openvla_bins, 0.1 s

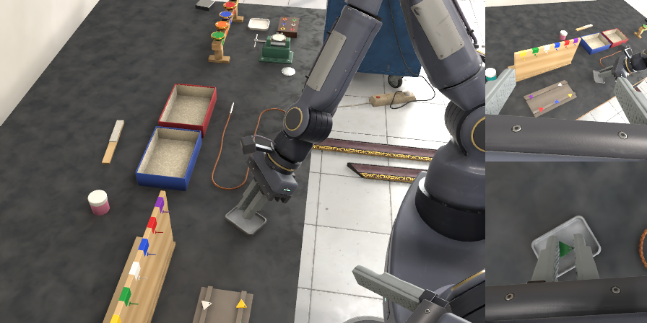R 8 96 1034, -50 75 44, -37 -65 67, 16. L 75 148 464, -57 -19 80, 71 -61 36, 110. Camera 1621, 0 -72 -69

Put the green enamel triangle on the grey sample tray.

128 131 130 127 128 128 25 128 128 128 128 128 128 255
